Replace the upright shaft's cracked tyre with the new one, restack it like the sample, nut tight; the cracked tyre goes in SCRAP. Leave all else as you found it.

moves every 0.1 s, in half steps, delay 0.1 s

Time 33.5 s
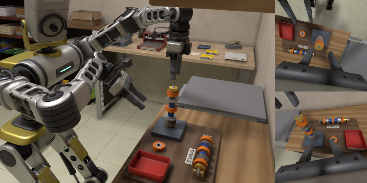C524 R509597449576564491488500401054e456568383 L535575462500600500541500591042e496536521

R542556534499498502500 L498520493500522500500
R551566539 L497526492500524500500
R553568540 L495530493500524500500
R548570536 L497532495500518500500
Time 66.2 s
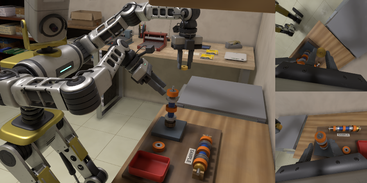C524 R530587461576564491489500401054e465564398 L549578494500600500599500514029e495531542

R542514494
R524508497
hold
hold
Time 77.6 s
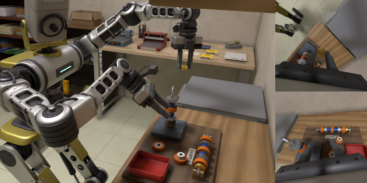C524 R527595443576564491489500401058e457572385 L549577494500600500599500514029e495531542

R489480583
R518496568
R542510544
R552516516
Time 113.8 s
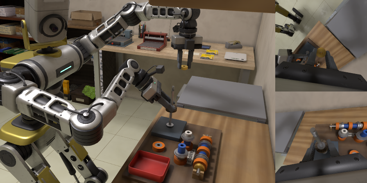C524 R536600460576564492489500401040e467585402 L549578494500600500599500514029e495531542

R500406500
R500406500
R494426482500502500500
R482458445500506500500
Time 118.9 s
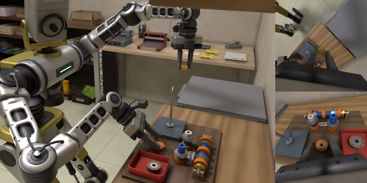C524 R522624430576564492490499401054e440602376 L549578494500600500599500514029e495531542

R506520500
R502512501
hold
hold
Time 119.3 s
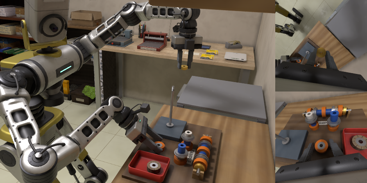C524 R523627430576564492490499401054e440603376 L549578494500600500599500514029e495531542

R500500500500500500460
R500500500500500500460
R500500500500500500460
R500500500500500500490
R500498500500500500490
R500488500500502500490
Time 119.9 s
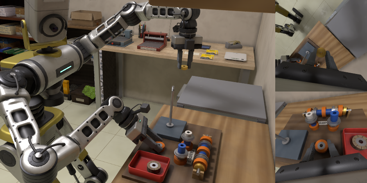C524 R523627430576564492490499401040e440603376 L549578494500600500599500514029e495531542

R502472501
R503446508500500500500
R507424514
R510412522
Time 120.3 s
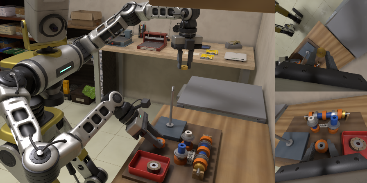C524 R523619431576564491489499401040e444599377 L549578494500600500599500514029e495531542

R513408527e545452521
R514406530e547446525
R514406530
R515408531
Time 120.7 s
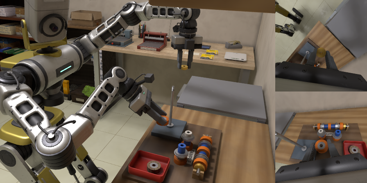C524 R526599437576564491489499401040e454588383 L549578494500600500599500514029e495531542

R515408534
R517412541
R521420550
R527444563
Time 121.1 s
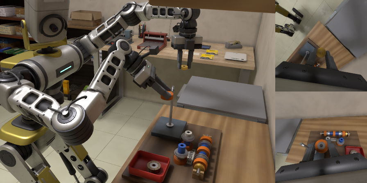C524 R529579445576565491489499401040e464576393 L549578494500600500599500514029e495531542

R534470571
R528502559
R517526538
R507530517
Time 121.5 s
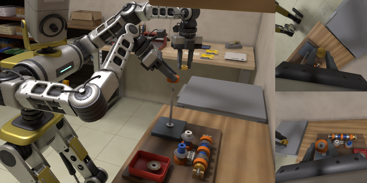C524 R535575459576565491489499401040e469573404 L549578495500600500599500514029e495531542

R502522504
R500510500
hold
hold
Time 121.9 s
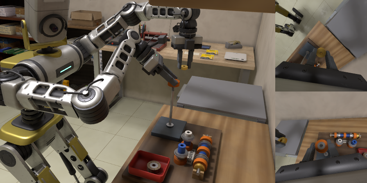C524 R536579460576564491489500401040e469574404 L549578494500600500599500514029e495531542

R500504500
R498510499
R498512499
R500510500
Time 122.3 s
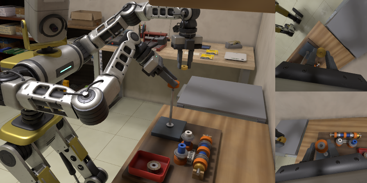C524 R536580460576564491489500401040e469575404 L549578494500600500599500514029e495531542

hold
hold
hold
R497506500501500496500
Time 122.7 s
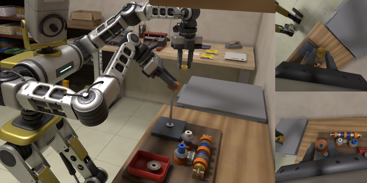C524 R536581460576564491489500401040e469576404 L549578494500600500599500514029e495531542

R494514500499500492500
R496520499
R496522502
R499532502500500506500
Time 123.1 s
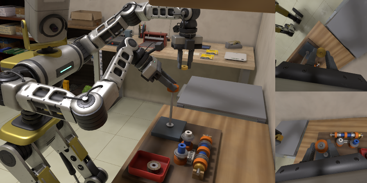C524 R536585460579561491489500401040e468579402 L549578494500600500599500514029e495531542

R500542500501500508500
R500554500
R500564500500500503500
R500568500
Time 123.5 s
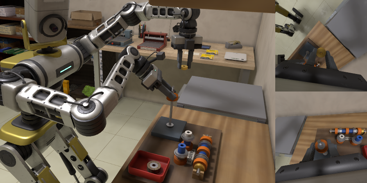C524 R536596460576564491489499401040e467584402 L549578494500600500599500514029e495531542

R500570500
R500570500
R500568500
R500560500
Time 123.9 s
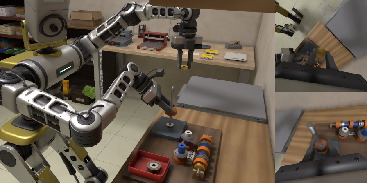C524 R536612460576564491489499401040e465593400 L549578494500600500599500514029e495531542

R500550500
R500536500
R500522500
R500510500
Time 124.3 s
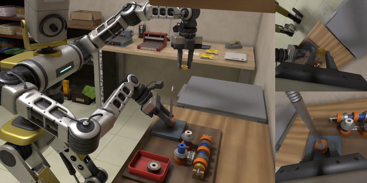C524 R536620460576564491489499401040e464597400 L549578494500600500599500514029e495531542

hold
hold
hold
R500500500500500500514
hold
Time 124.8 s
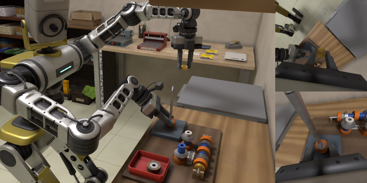C524 R536621460576564491489499401041e464597400 L549578494500600500599500514029e495531542

hold
hold
R493496499
R483490501
R462482501
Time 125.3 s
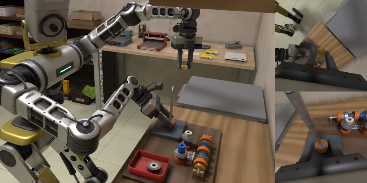C524 R535620460576564491489499401054e464597400 L549578494500600500599500514029e495531542

R440470499
R451468477e489464461
R489474443e476458442
R527482420e469470444
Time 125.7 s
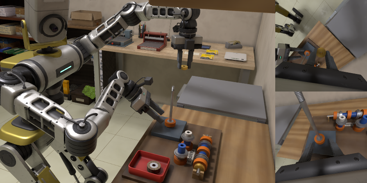C524 R526614456576564491489500401054e461591392 L549577495500600500599500514029e495531542

R554486419
R565486427
R565488434
R553488445
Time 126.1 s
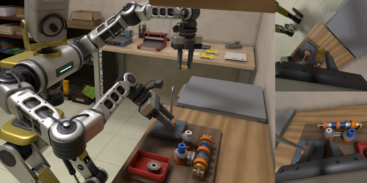C524 R537611440576564491489500401054e456589385 L549578494500600500599500514029e495531542

R535492462
R518496479
R507498492
hold
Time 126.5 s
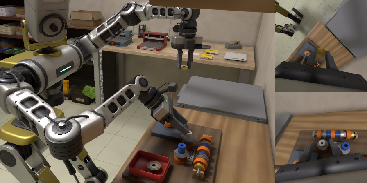C524 R544610432576564491489500401054e455588384 L549578494500600500599500514029e495531542

hold
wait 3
R504502501500500500482
R508506499
R515512497
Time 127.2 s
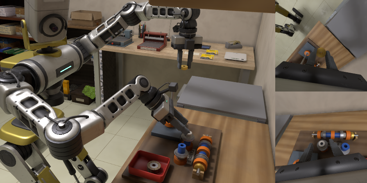C524 R544610433576564491489500401040e456588384 L549578494500600500599500514029e495531542

R518516497
R514518499
R506518500
R502512501
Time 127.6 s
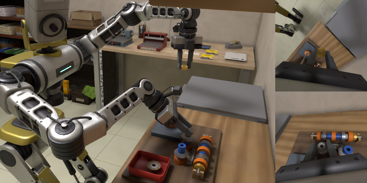C524 R548613432576564491489499401036e456590386 L549578494500600500599500514029e495531542

R500504500
hold
hold
R500500500500500500464
hold
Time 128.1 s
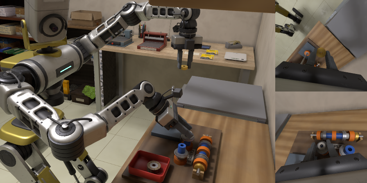C524 R548614432576564491489500401036e456590386 L549578494500600500599500514029e495531542

hold
hold
R500494500
R500482500
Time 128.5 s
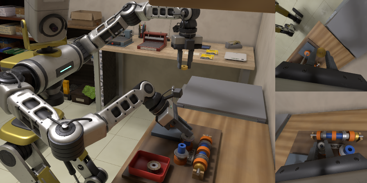C524 R548614432576564491489500401022e456590386 L549578494500600500599500514029e495531542

R498462506
R494440513
R490424521
R488416529
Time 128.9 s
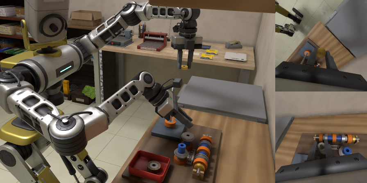C524 R546602435576564491489500401022e458584387 L549578494500600500599500514029e495531542

R486414535
R484414537
R483416541
R481420547e518446531
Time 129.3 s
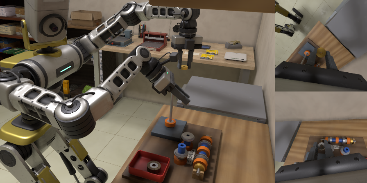C524 R543583443576564491489500401022e463574392 L549578494500600500599500514029e495531542

R477436557
R472460569
R474490564
R479516545
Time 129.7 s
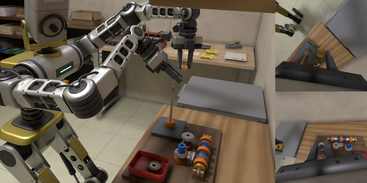C524 R537574456576564491489499401022e467566401 L549578495500600500599500514029e495531541

R489530525
R497530510
R499524502
R498518499
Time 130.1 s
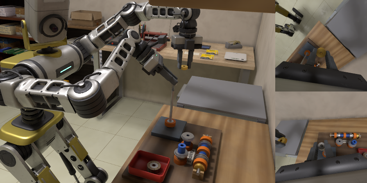C524 R536580460576564491489500401022e468569402 L549578494500600500599500514029e495531542

R501514498
hold
hold
hold
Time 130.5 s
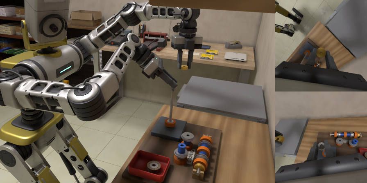C524 R536582460576564491489500401022e468570402 L549578494500600500599500514029e495531542

R497504500500500494500
R494512500499500489500
R496518502499500492500
R497526500
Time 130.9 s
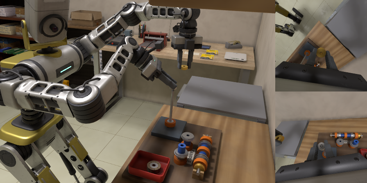C524 R536584460580560491489500401022e467572400 L549578494500600500599500514029e495531542

R500538500499500507500
R503550500501500511500
R503562500502500510500
R500574500
